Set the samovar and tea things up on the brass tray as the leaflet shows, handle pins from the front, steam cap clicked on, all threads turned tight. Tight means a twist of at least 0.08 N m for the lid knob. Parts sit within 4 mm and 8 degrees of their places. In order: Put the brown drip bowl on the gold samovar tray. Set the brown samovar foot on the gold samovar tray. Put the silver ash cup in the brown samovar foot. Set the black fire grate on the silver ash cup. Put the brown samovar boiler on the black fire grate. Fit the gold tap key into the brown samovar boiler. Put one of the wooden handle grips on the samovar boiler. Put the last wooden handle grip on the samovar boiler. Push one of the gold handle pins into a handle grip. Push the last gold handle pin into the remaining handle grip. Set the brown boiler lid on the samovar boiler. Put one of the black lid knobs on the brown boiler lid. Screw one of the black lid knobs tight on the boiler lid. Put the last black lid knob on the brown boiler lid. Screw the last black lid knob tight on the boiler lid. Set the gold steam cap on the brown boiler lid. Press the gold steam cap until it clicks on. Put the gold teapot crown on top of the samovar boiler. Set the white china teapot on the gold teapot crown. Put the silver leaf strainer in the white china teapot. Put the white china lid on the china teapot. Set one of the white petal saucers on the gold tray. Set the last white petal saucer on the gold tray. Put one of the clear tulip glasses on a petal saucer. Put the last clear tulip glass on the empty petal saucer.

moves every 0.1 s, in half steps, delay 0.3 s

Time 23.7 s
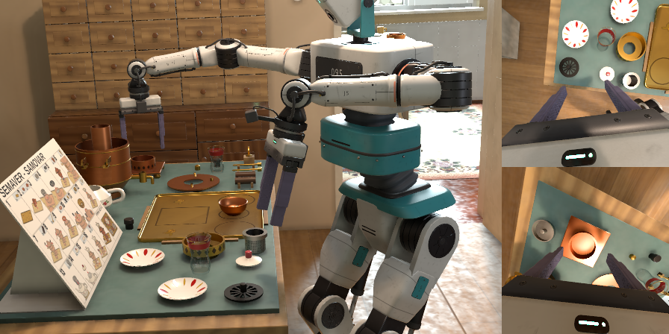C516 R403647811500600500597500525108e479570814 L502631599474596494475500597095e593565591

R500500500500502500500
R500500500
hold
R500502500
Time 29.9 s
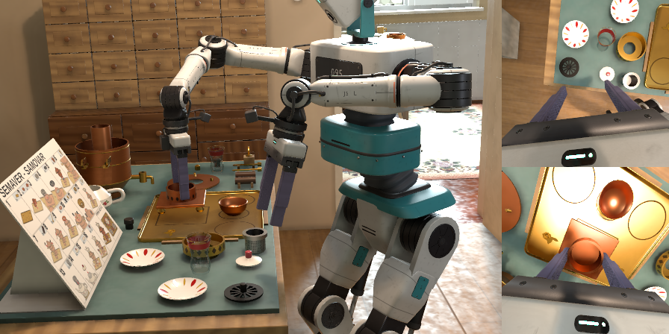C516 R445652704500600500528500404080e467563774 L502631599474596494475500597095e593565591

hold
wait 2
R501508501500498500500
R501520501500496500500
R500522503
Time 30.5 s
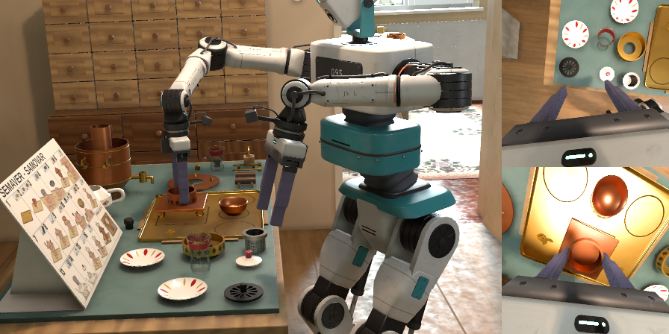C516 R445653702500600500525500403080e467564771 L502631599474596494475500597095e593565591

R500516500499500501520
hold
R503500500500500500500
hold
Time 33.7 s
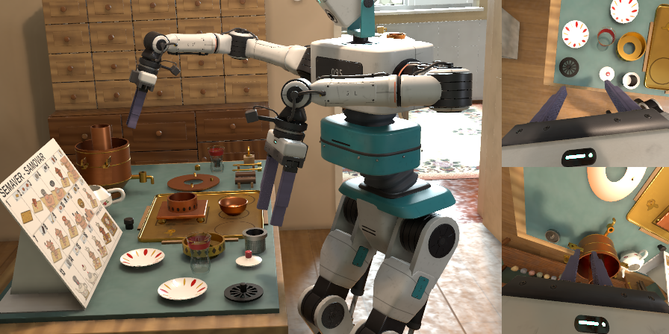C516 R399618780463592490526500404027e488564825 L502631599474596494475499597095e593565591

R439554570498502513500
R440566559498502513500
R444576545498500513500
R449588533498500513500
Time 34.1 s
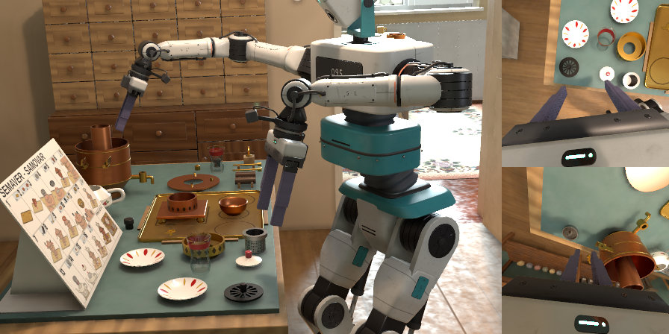C516 R385625798457589488526500403027e488566826 L502631599474596494475500597095e593565591

R452592521496500514500
R461584511498502513500
R471570504498502510500
R485542498
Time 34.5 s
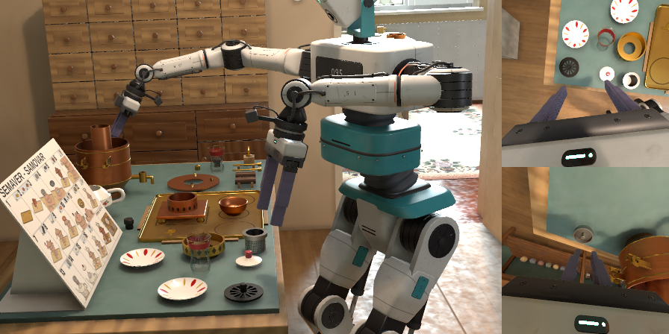C516 R374643808449585486526500403027e483572821 L502631599474596494475500597095e593565591

hold
hold
hold
R500518497
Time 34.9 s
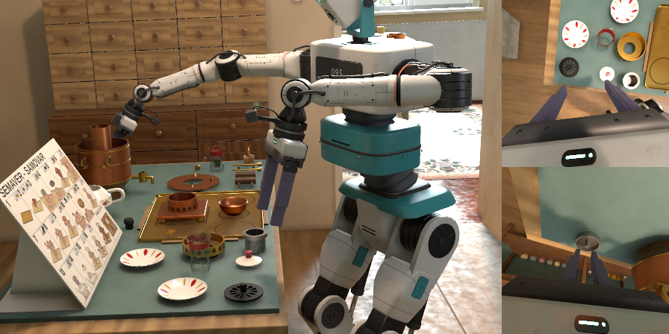C516 R369655809444582486525500403027e479580815 L502631599474596494475500597095e593565591

R500534497
R499540496
R499534499
R499520499
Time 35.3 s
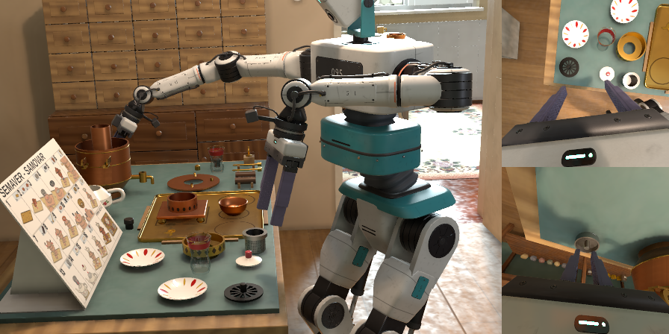C516 R369657809444582486525500403027e479580815 L502631599474596494475500597095e593565591

hold
hold
R500500500500500500479
hold
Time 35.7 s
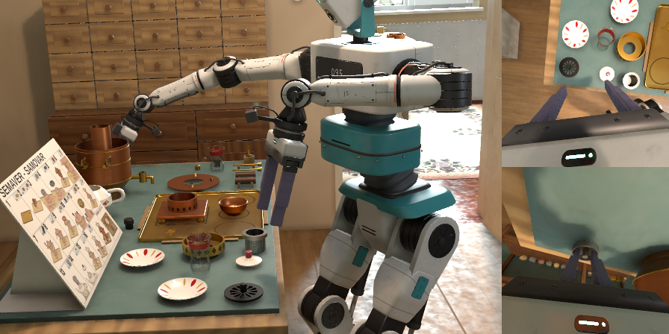C516 R368663808444582486525500403027e477584812 L502631599474596494475500597095e593565591

hold
hold
hold
hold
hold
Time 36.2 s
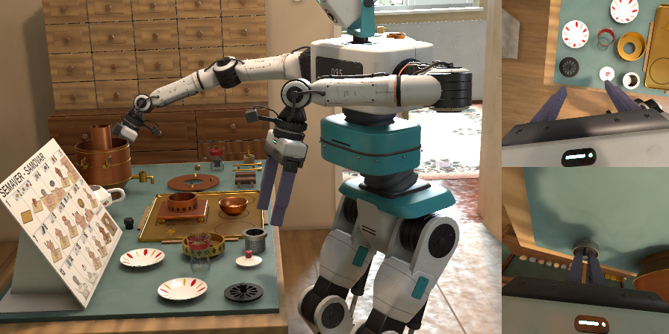C516 R369663808444582486525500403013e477584812 L502631599474596494475500597095e593565591

hold
R501466499
R501432499
R506406497e516446526 Le500500500
R509396492
R512392484
R518396476
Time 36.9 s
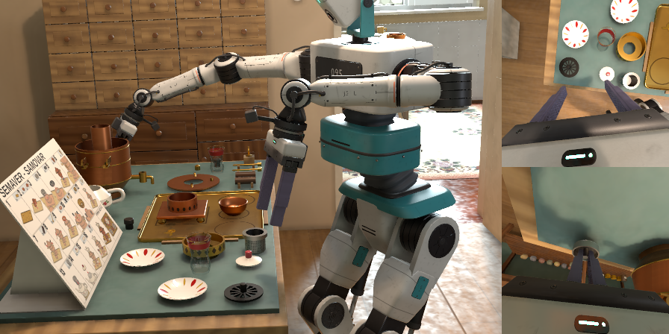C516 R369656808444582486525500403013e479580815 L502631599474596494475500597095e593565591

R526402466
R534410454
R544426439
R554442428
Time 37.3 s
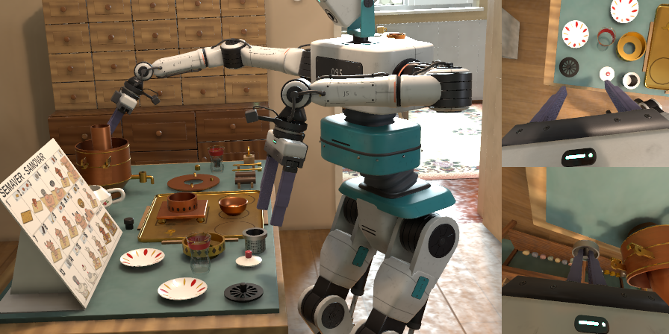C516 R371633805444582486525500403013e483570821 L502631599474596494475500597095e593565591

R558462418
R561480413
R562492410499498499500e508494506
R563498409
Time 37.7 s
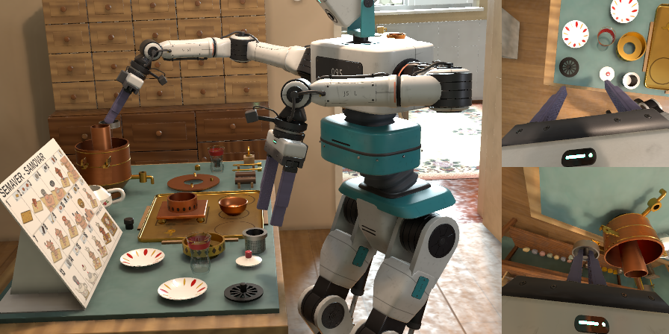C516 R381616793444582486525501403013e489567827 L502631599474596494475500597095e593565591

R563504409
R563508409
R560514408
R557520408
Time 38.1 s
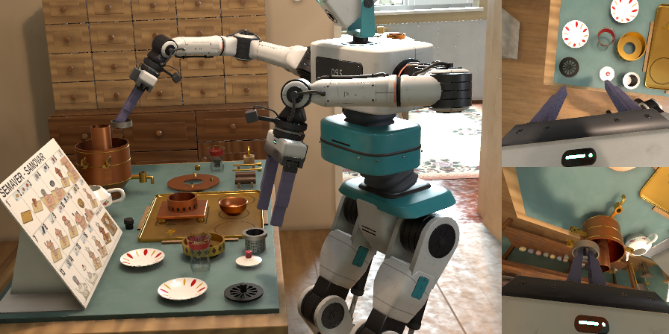C516 R394613773444581486525500403013e491566829 L502631599474596494475500597095e593565591

R556526410e475472466
R556530410e471472459
R556536412e467478451
R556542415
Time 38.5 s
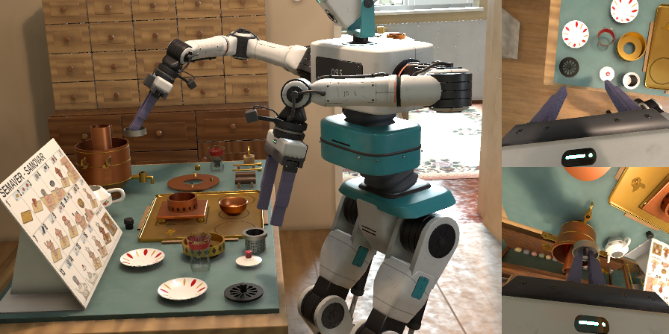C516 R407616754444582486525500403013e488564825 L502631599474596494475500597095e593565591

R554546417
R556546418
R557548420e465490424
R558550421e466492417
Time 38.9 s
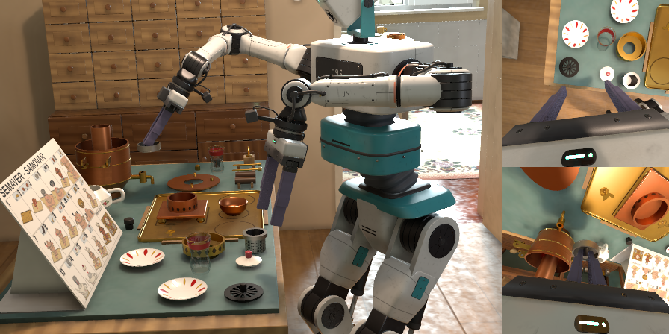C516 R420624734444582486525500403013e481559815 L502631599474596494475500597095e593565591

R560552423
R557552425
R549548435
R538538447
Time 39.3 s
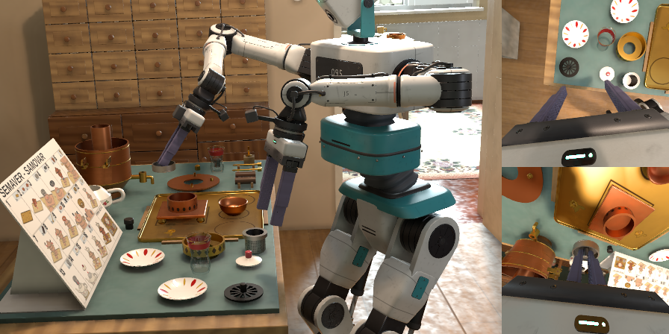C516 R432635717444582486525500403013e473557798 L502631599474596494475500597095e593565591

R523520472
R508506491
Re502492496
hold
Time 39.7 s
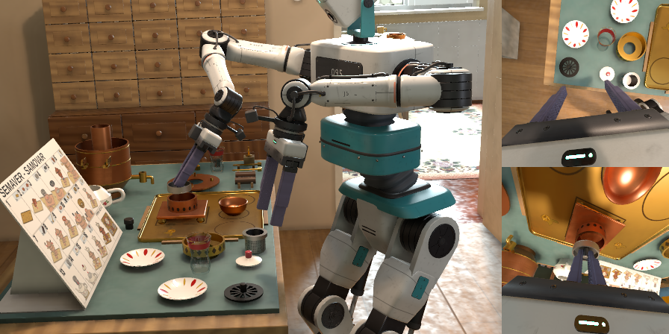C516 R443645703444582486525500403013e468560781 L502631599474596494475500597095e593565591

hold
R498512504
R497528503
R497540503501500501500
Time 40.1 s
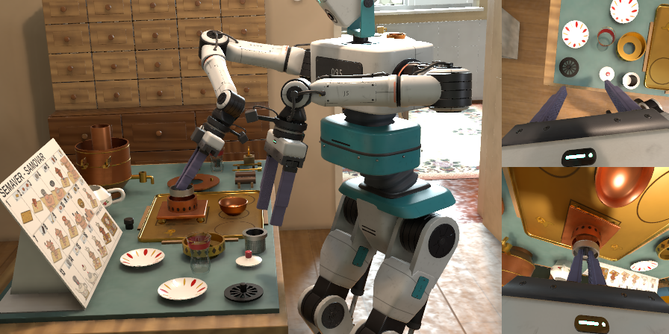C516 R444646701444582485526500403013e468560779 L502631599474596494475500597095e593565591

R499542501
R500534500500500500500
R501524499
R501512499
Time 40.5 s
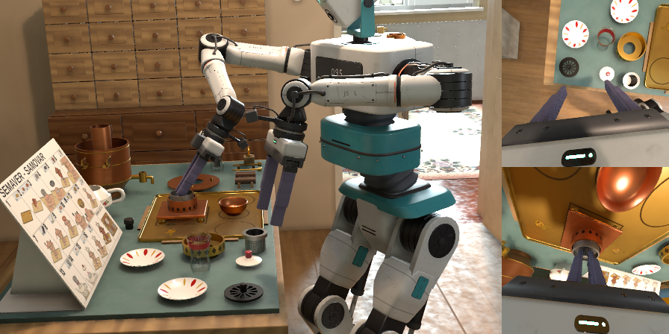C516 R443651702444582486525500403013e467563778 L502631599474596494475500597095e593565591

R500504500
hold
hold
R500502500500500500510
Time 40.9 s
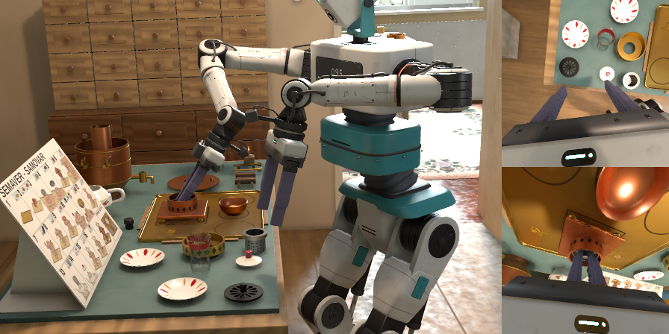C516 R443656702444582485525500403013e467566776 L502631599474596494475500597095e593565591

R500502500500500500509
hold
hold
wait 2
R500492500 L492510491498500504494
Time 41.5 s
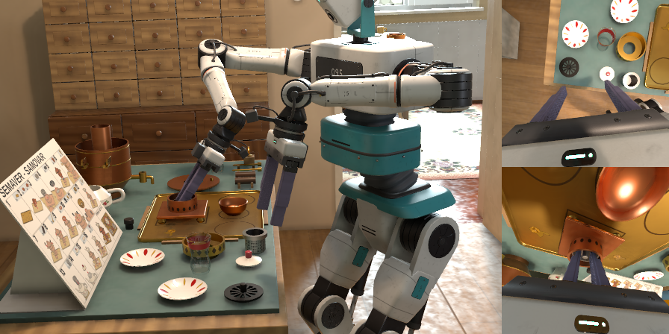C516 R443657702444582485525500403023e467566777 L502631599474596494475500597095e593565591

R500478500 L479530476497500511500
R500468500 L467550460495500518500
R500464500e505474503 L460560450495500521500
R498462504501500499500 L459564445495500521494
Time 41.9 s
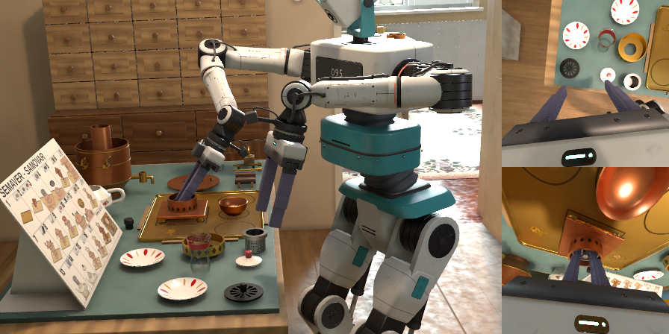C516 R443655702444582485525500403022e467566777 L500633598472596493475500597095e593565591

R492456509502500496500 L459564445495500518500e492526500
R480454529502500490500 L463558450495500515494
R464454556504500486500 L470548457496498514500
R456458577504500480500 L480534472497498511494
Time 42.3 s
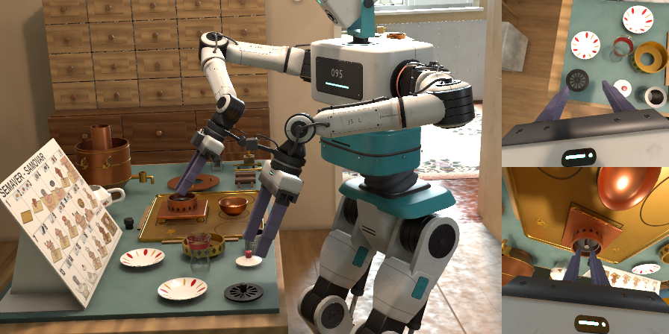C516 R443647702445582486526501403022e468561779 L492646587459591490475500597083e594572591

R453462585506500476500 L491514487
R454466590507500475500 L497502497499500501494
R454472590507500472500
R457478584507500475500e516500536 L500500500500500500494
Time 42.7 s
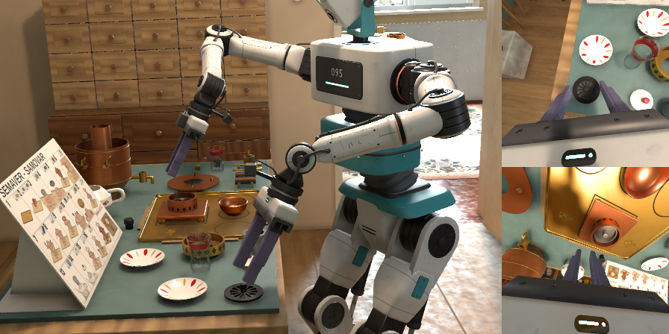C516 R435638715455589488526500403022e471557793 L486655580452587487474500597071e592577591

R461484573507500483500e513496523
R472488549503500492500e509500516 L500500500500500500494
R489496523e504502507
Re500500500 L500500500500500500494
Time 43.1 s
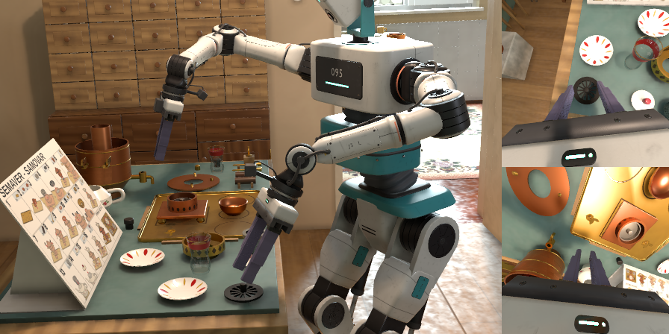C516 R425632734472596492525499403022e476558806 L486655580452587487475500597059e592577591

hold
L500500500500500500494
hold
L500500500500500500494
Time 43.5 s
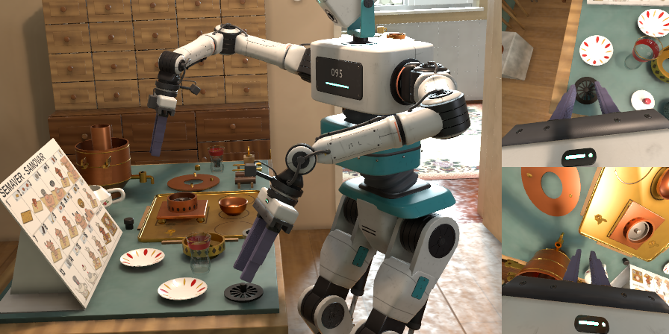C516 R423631738475597493525500403022e477558808 L486655580452587487475500597047e592577591

hold
L500506500
L500520500
L500532500
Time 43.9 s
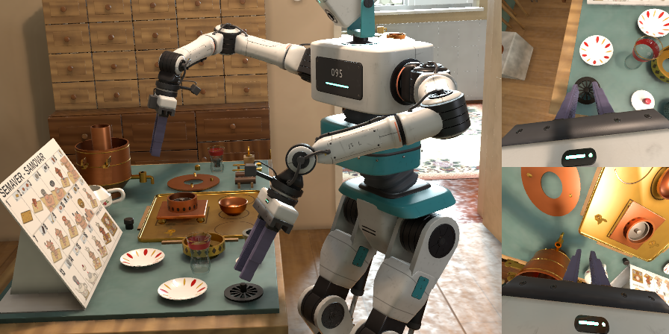C516 R423631738475596493525500403022e477558808 L486655580452587487475500597035e592577591

L500536500
L499528501
L500514500
hold
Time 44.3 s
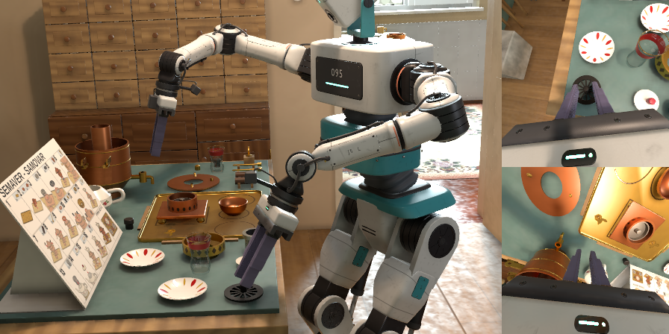C516 R423631738475596493525500403022e477558808 L486660580452587487475500597035e591579591

L500500500
L500500500500500500472
hold
hold
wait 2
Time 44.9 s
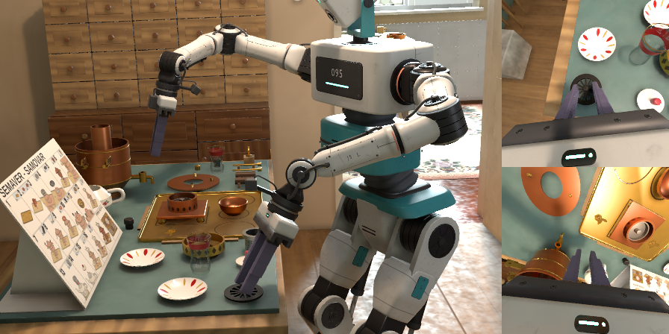C516 R423631738475596493525500403022e477558808 L486662580452587487475500597035e590580591

hold
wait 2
L500484506
L499468514500502500500
L499456538500504500500
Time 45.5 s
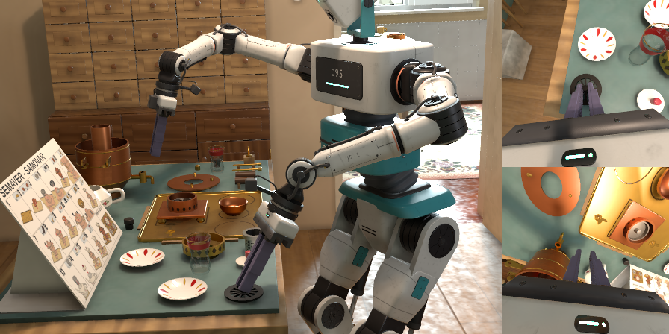C516 R423631738475596493525500403022e477558808 L486662580452587487475500597013e590580591

L501454567500508500500e507476496
L501456585500512500500e503472500
L500456594501516499500e500480500
L497460596501516499500e489486502
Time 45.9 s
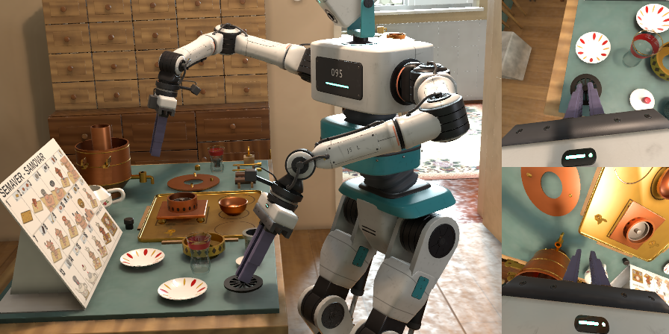C516 R423631738475596493525500403022e477558808 L486657584451586488476500597013e591578591

L492464593500516500500e481488503
L487470584500516500500e477488504
L483476577503514500500e467486508
L476478575503512500500
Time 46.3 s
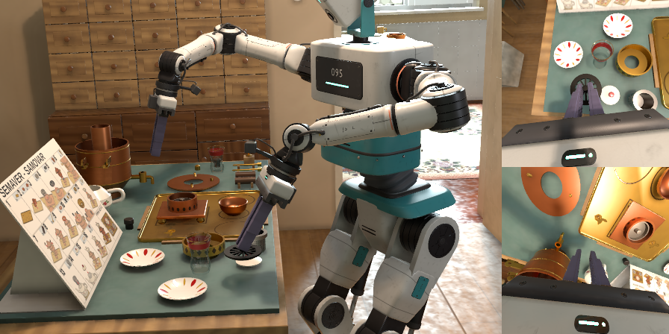C516 R423631738475596493525500403022e477557808 L486647603451587493486500599013e591574591

L472478579500512500500
L464476586500512500500
L458476591500512500500
L454480592500512500500
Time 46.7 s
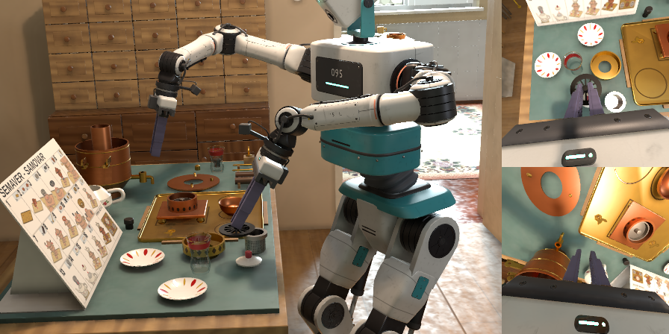C516 R423631738475596493525500403022e477558808 L482642621450587498496500600013e584571592

L451484592501512501500e429484537
L451488592501512501500e428486543
L449492594501512501500
L451498595501510501500
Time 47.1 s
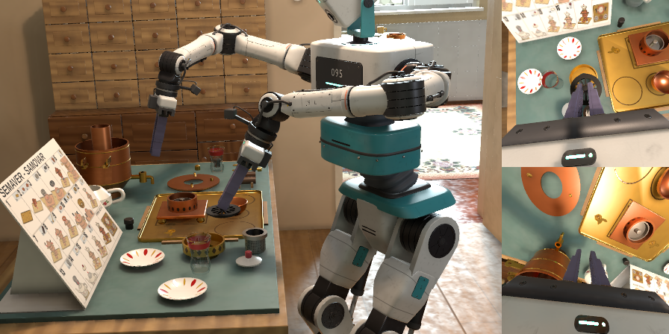C516 R423631738475596493525500403022e477558808 L474637640450587503505500600013e570569598

L454504595499510501500
L455508594499510501500
L455512594501508501500
L456516595501508501500
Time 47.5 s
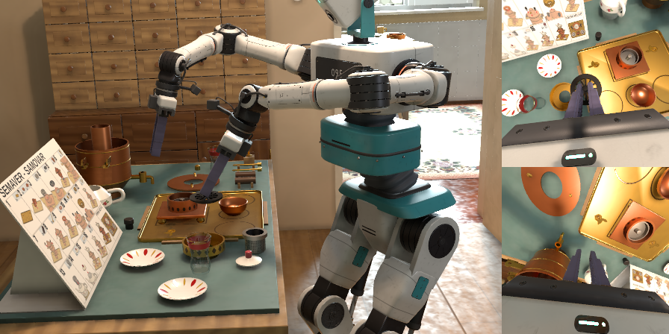C516 R423631738475596493525500403022e477558808 L463635660451587507514499599013e554567608

L459518593501508501500e446508575
L463520587500508503500e453508574
R500500500 L466520579500508503500e461516570
L471518566
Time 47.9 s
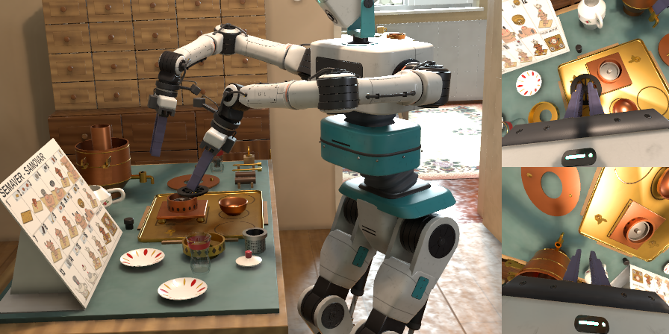C516 R423631738475596493525500403022e477558808 L453638681451587510520500598013e540570623

L479514551500504500500
L488506529
L495502510
hold
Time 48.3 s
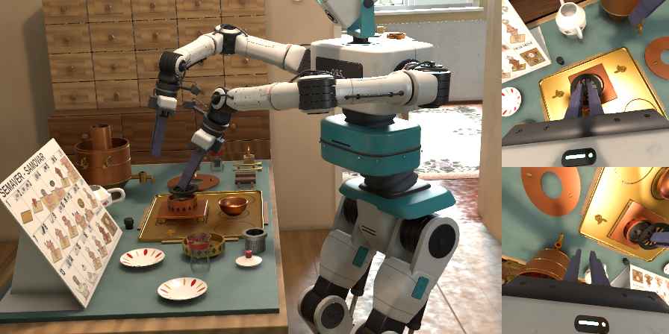C516 R423631738475596493525500403022e477558808 L445643699452587513525500597013e531573638

hold
L501512499
L501526499
L500528497
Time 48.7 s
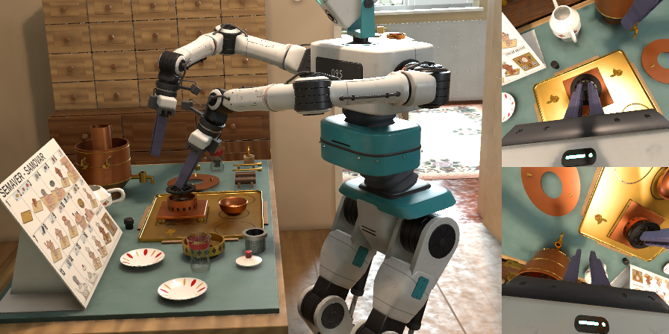C516 R423631738475596493525500403022e477558808 L444644702452587513527500596013e530574642

L500520500
L500510500
hold
hold
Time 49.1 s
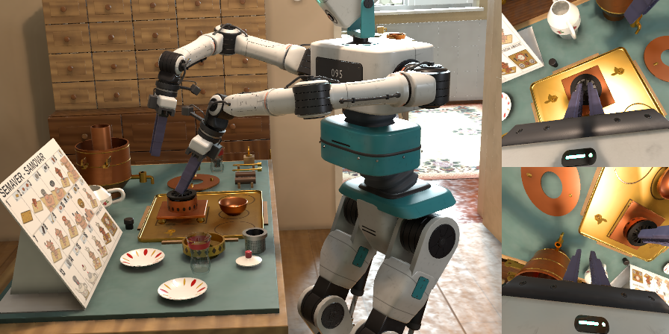C516 R423631738475596493525500403022e477558808 L444648702452587513526500596013e530577642

L500502500500500500514
hold
hold
hold
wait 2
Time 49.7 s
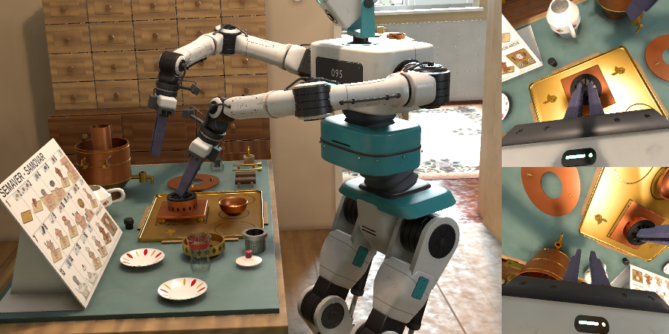C516 R423631738475596493525500403022e477558808 L444649702452587513526500596013e530577642

R490488507500498500540 L501486499
R469466517500496500540 L503460497500498500500
R453448526500492503540 L521450479500492497500
R444438534498486504540 L548460449499484493500
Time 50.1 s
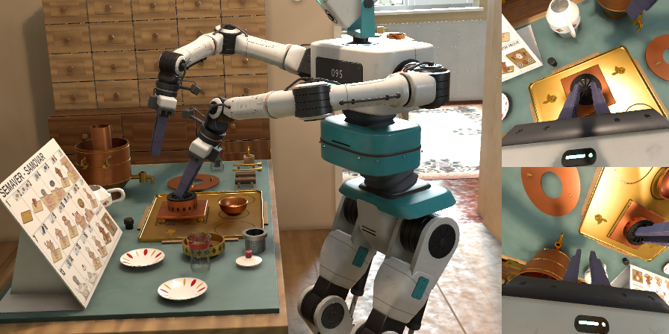C516 R423631739475596493526500403022e477558808 L444649702452587513526500596027e530577642

R438434536500480506540 L567476424498480491500e533464432
R437434535498474507540 L573486413499480490500e539466430
R433440533497470508526 L574494412499482490500
R426450537495468510500 L576500411498484489500
